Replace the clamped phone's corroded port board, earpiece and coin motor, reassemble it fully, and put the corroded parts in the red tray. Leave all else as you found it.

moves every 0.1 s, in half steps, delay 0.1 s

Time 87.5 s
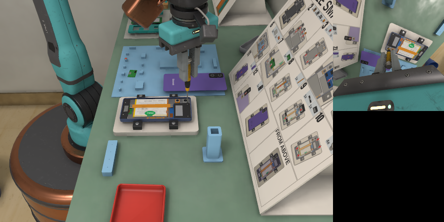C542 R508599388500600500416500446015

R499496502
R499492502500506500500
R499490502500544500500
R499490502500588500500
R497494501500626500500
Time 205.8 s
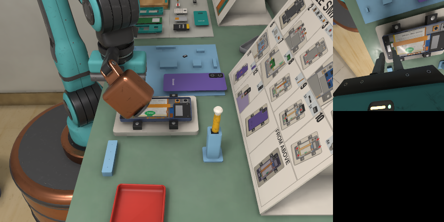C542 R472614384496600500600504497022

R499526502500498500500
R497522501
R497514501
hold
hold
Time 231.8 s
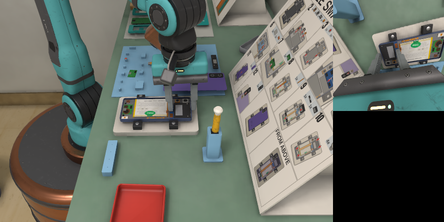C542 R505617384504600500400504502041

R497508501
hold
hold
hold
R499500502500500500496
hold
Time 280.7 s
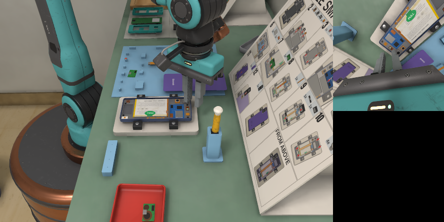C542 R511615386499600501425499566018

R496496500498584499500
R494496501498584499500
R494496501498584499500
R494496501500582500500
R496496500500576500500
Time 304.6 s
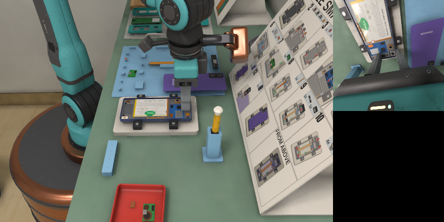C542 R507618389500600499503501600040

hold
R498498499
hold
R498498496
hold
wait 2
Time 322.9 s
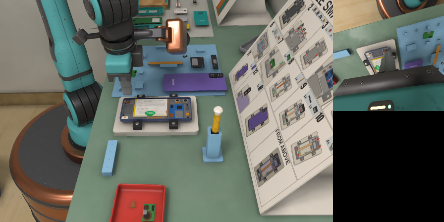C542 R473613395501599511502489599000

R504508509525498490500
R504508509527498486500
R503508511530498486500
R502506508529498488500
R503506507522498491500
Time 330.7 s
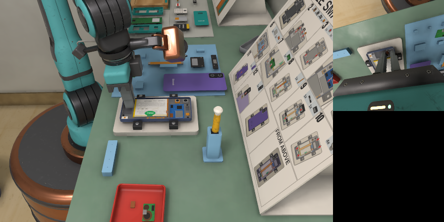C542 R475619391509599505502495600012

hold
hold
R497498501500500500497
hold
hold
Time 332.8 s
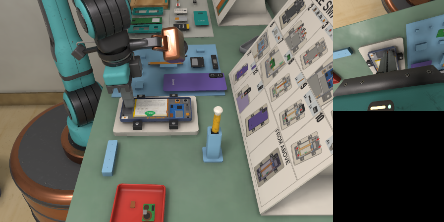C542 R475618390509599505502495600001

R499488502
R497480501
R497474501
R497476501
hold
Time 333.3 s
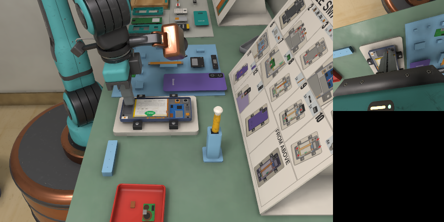C542 R475616390509599505502495600001

hold
hold
hold
R499482502
R499468497499500502500
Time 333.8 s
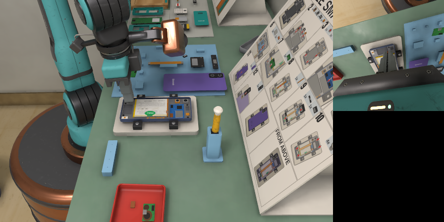C542 R475614390509599505502495600001

R501458479496500502500
R503458454493500503500
R504470422489500503500
R507482395488500504500
R508492375485500505500
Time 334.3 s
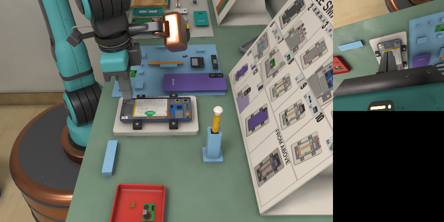C542 R475608383508600502502498600001

R508496363485502505500
R508498359483502504500
R509498357482500505500
R509498357482500505500
R509498357482500505500
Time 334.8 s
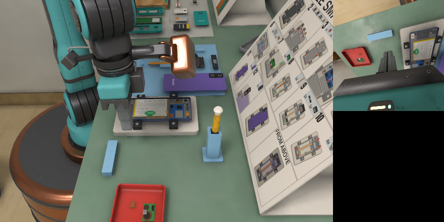C542 R477607357504600492503508600001

R509498357481500504500
R509498357481500504500
R509502362481500504500
R508508370483500504500
R507528403485502505500
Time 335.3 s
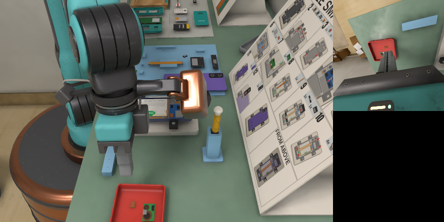C542 R479608329501598481502519598001

R504546434486502503500
R501554468
R500550488
R499534497
R500516500497500501500
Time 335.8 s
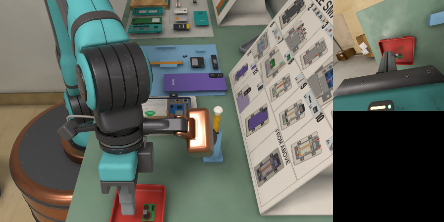C542 R480616318499597475503525597001

hold
hold
hold
R498512503
R498526503
R498532503
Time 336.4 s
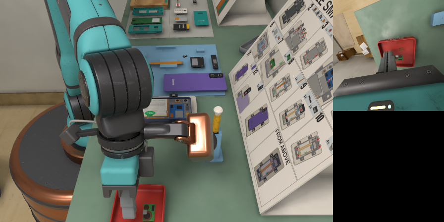C542 R480618318499597474503526597001

R499528502
R499516502498498499500
R499508502498498499512
hold
R500502504500500500500
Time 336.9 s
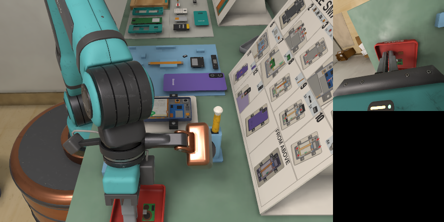C542 R480623318499597474502526596013

hold
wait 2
R499486502
R499468502
R498442503503500499500
R498422511504502500500
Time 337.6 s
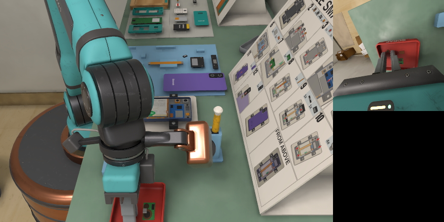C542 R480622318499597474502526597013

R498418537506502499500
R496426571507502500529
R495448606507502500500
R492470630507504500500
R492488641507504500500
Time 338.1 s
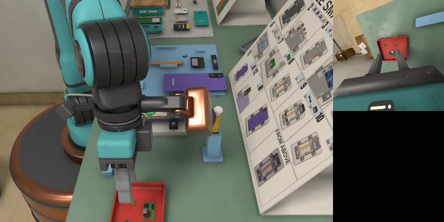C542 R480609326499597477503523597042

R490496647510504499500
R491498650510504499500
R491498650510502499500
R491498650510502499500
R491498650510502499500
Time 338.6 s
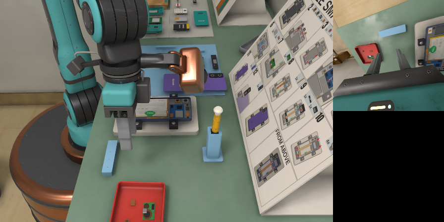C542 R478607353499598482506518598042

R491498650510504499500
R491498650510504499500
R491498650510504499500
R491498650510502499500
R491498650511502497500
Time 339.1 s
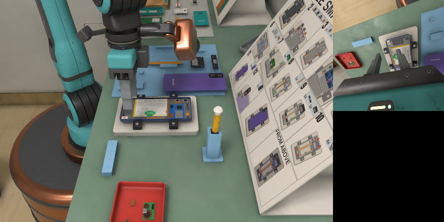C542 R477607382499599488508512599042

R491498650511502497500
R491498650511504497500
R492500648510504499500
R491502646510504499500
R490510636510502499500
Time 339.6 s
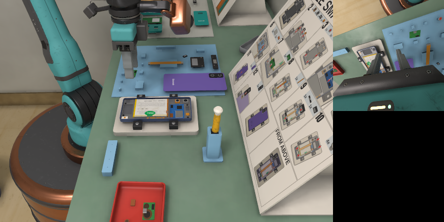C542 R475607410499600494510506599042

R493530605510502499500
R496550571508502498500
R498558537508502498500
R499552516
R499534506
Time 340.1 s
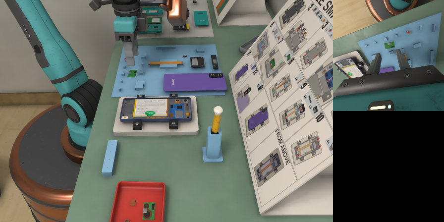C542 R474613429499600498511502599042

hold
hold
hold
R500500500
hold
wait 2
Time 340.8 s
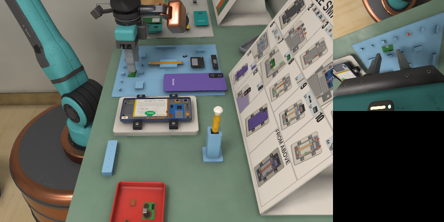C542 R474618430500600500511500599042

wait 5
R501500498
hold
hold
R506516499500502500500
R508532498500504500500
R508540498
R506534499
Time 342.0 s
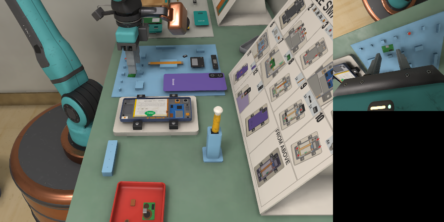C542 R475620430500600500512500599042

R503522499
R500510500
hold
hold
R498502499500500500489
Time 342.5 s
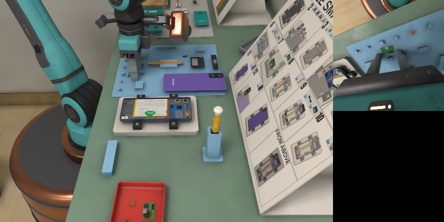C542 R475624430500600500513500599042

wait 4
R499502502500500500496
hold
hold
R500498500
R500494500
R500484500
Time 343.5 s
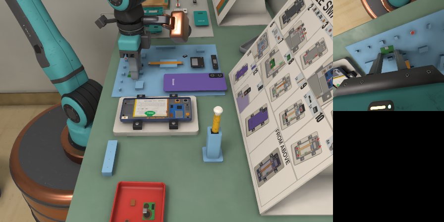C542 R475624430500600500513500599033

R500470500
R498466499
R497474501
hold
hold
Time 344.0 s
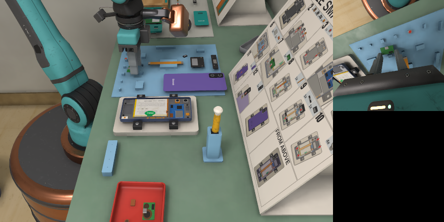C542 R475620430500600500513500599033

R500498500
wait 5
R500484500
R500472496498500499500
R500464474498498496500
R501468449495496492500
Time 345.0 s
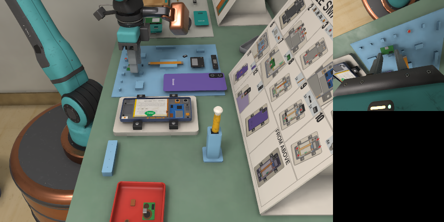C542 R475618430500600500513500599033

R502478418496494488500
R504486396492494486500
R503490379492494483500
R503494367490492482500
R502494365490492482500
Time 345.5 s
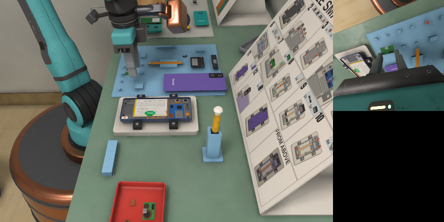C542 R476614415508600498510502599033

R502496369489492484500
R501498385491494485500
R501500401491494487500
R500510429
R498516454496498495500
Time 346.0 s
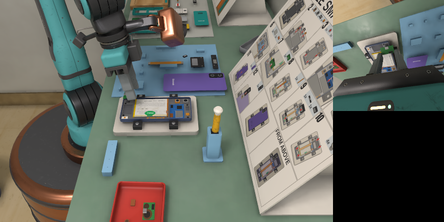C542 R477613392519598493506506600033

R499516476
hold
hold
hold
hold
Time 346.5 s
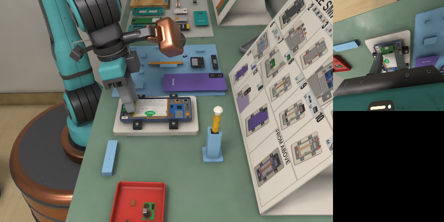C542 R477616386521597492505507600033

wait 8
R498504503
R496508502
R496512502
R497510501
R496508502
R495504504
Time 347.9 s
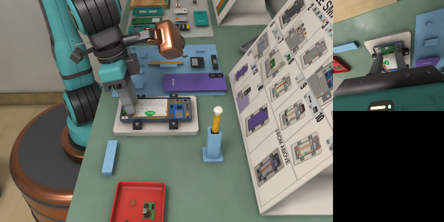C542 R477617386521597492505507600033

R494502506504498500500
R495502504508498503500
R496502502510498504500
R496500502508498503510
R496500502504498500506
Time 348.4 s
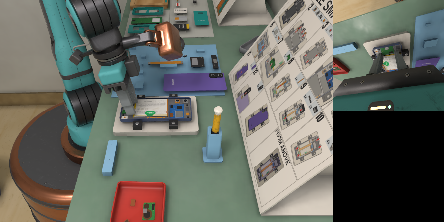C542 R476618386521598494504505600033

hold
R497500501500500500500
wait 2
R499498502
R499494502
R499490502499500502500
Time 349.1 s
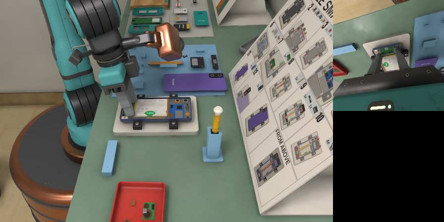C542 R476618386520598496504503600039

R498484499503500511500
R498482499504500524500
R499482497506498532500
R501482498507498535500
R500486500505498527500
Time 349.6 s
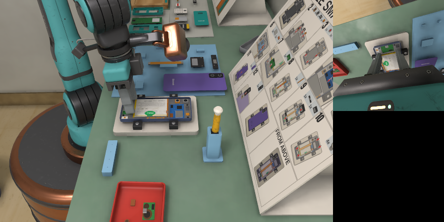C542 R476616386509600498503502600039

hold
hold
hold
hold
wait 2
R504492512500504500500
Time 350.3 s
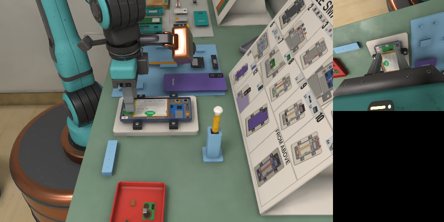C542 R476614386500600500502500600039

R511488524500510500500
R522486547500520500500
R533490568501528498481
R547494591501538498500
R555496608501546498500
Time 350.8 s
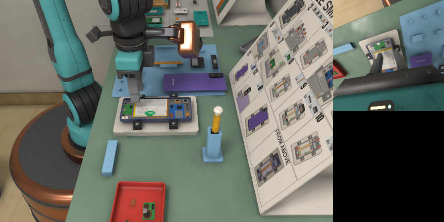C542 R480613393500600500513500599023

R564498620500552500500
R566498629500554500500
R568498632501554498500
R567498634501556498500
R567498634501556498500
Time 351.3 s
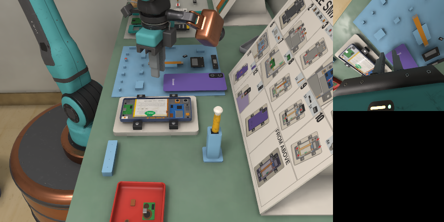C542 R492613416499600499545501589020

R567498634501556498500
R568500632501554498500
R565502626502552497500
R557512609502548497500
R545524587503542499500
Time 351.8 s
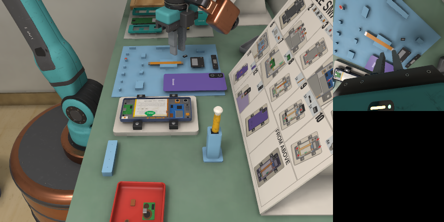C542 R505613441500600499574501568020

R528536558503530499500
R516540531503520499500
R506530513
hold
hold
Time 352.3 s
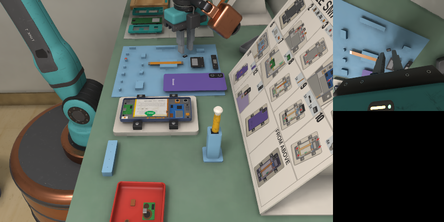C542 R510619450500600500584500554020

hold
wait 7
R494510510500502500500
R488522519500504500500
R488526519
R491522514500504500500
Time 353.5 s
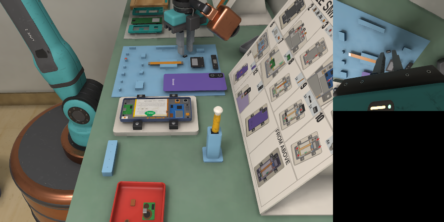C542 R510621451500600500585500553020

hold
hold
R497502501
hold
R497500501500500500492
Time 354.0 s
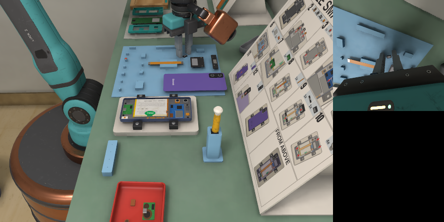C542 R509624452500600500586500551020

hold
hold
R500498500500500500497
hold
R500498500500500500496
R497498501500500500509
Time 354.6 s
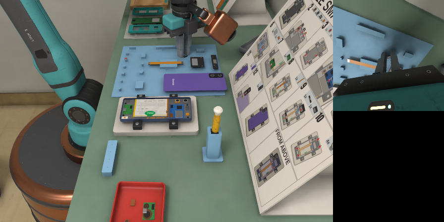C542 R509624452500600500586500551012

R497498501498500499490
R497498501498500499509
R497498501500500500490
hold
hold
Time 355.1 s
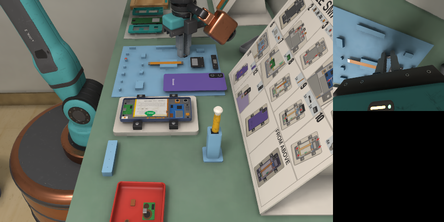C542 R509624452500600500586500551012

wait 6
R499500502
R499502502
hold
hold
hold
R499496502
R499490502
R497480501
R497474501
R497476501
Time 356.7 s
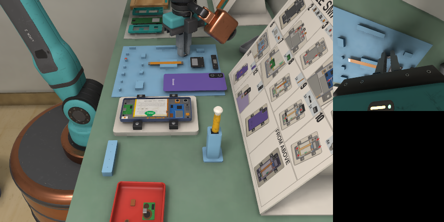C542 R509623452500600500586500551012

hold
hold
hold
hold
R498484499
R499470497498498499500
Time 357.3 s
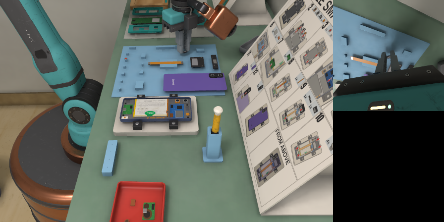C542 R509620452500600500586500551012

R497456482498488499500
R495454459498476499500
R492464426500464500500
R493476399500454500500
R492490374500446500500
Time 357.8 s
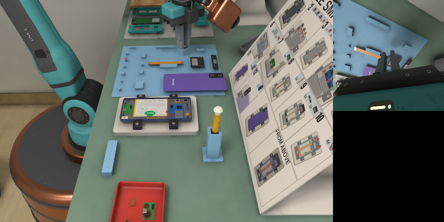C542 R509614447500600500580500560012

R492496363500442500500
R491498357498440499500
R490498354497440501500
R491500353497438501500
R491498353497438501500
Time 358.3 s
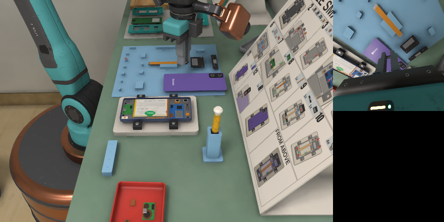C542 R507613422501600501553499585012

R492500355497440501500
R490498362497444501500
R492502377497450501500
R492504396497456501500
R495514426498468499500
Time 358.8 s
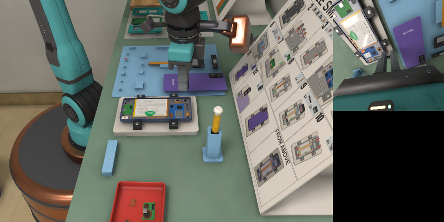C542 R506613395500600501517499598012

R496520453500480500500
R498518477500490500500
hold
hold
hold
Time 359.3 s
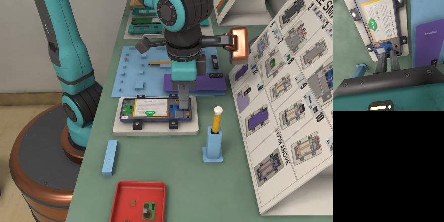C542 R506616385500600500503500600012

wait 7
R499504502
R499510502
R499512502
R500510500
hold
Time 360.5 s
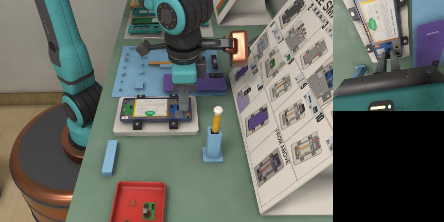C542 R506618385500600500502500600012

hold
hold
hold
R496498502
hold
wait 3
